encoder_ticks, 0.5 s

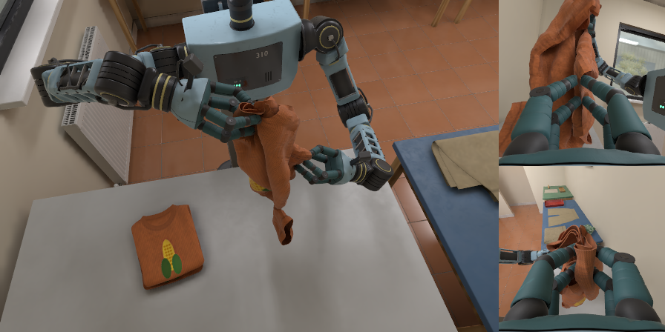R joints 131 59 -95 105 143 -47 65, 469 -70 1359, 34 87 -35, 93 -36 2, 2, tips 16 -6 131, 19 12 132, -19 9 132, -19 -8 131. L joints 25 22 -18 93 141 -73 23, 458 51 1157, -14 -89 44, -96 22 14, 0, tips 19 4 132, 19 -11 132, -19 -8 132, -19 7 132. Torso joints 715. Base. Camera 810 -125 1753, -53 7 -84, 23 97 -6
3535,2723,962,3240,3673,1516,2789,2,16,-6,131,19,12,132,-19,9,132,-19,-8,131,2333,2294,1845,3103,3649,1218,2311,0,19,4,132,19,-11,132,-19,-8,132,-19,7,132,715,0,0,2048

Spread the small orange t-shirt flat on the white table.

3499,2779,960,3279,3670,1518,2749,0,19,23,112,19,-29,101,-19,-32,100,-19,30,101,2344,2441,1918,3233,3580,1297,2400,0,19,-26,111,19,30,101,-19,33,100,-19,-33,100,715,0,0,2048
